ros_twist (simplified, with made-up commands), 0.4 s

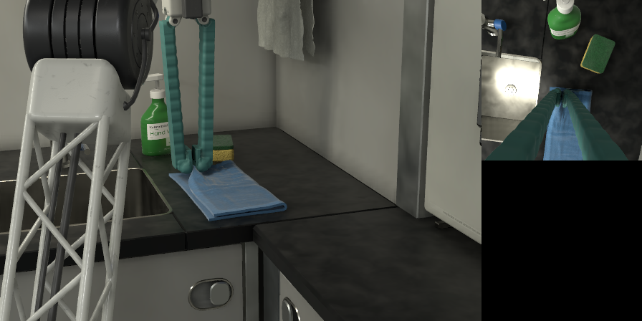R 902 2 1123, 0 0 -100, 46 -89 0, 3. Camera -492 -319 1527, 95 16 -28, 16 -99 -2

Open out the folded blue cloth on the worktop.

twist: {linear: {x: 0.000, y: -0.002, z: 0.027}, angular: {x: 0.00, y: 0.00, z: 0.00}}
gripper: {position: 0.001}
